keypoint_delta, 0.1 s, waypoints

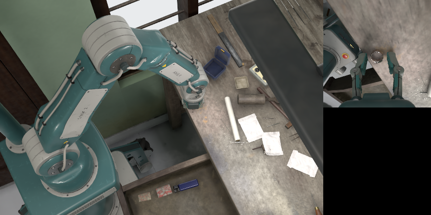R 2 1297 591, 0 100 6, 100 0 1, 33. Camera 1312, -7 91 41, 100 7 0

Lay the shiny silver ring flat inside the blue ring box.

R500500500516500499482500499
